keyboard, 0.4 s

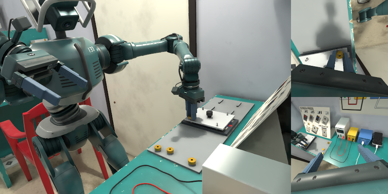R -184 122 421, 79 59 -15, -16 -4 -99, 110. L 154 380 747, 0 100 0, -41 0 91, 21. Base. Camera 1234, -4 35 94, 99 10 0

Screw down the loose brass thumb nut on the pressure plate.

L> e48 x9
